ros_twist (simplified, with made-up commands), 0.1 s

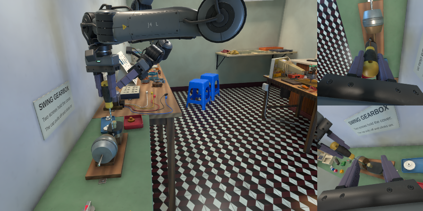R 269 -57 228, 64 62 -45, 49 -78 -39, 52. L 295 85 233, 0 -1 -100, 97 -24 0, 30. Base. Camera 120 704 409, 1 -94 -35, -100 1 -4

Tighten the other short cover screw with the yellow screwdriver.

right_twist: {linear: {x: -0.008, y: 0.038, z: 0.008}, angular: {x: -0.07, y: -0.45, z: 0.54}}
right_gripper: {position: 0.052}
left_twist: {linear: {x: 0.002, y: 0.004, z: 0.000}, angular: {x: 0.00, y: 0.00, z: 1.95}}
left_gripper: {position: 0.000}
cmd_vel: {linear: {x: 0.000, y: 0.000}, angular: {z: 0.00}}
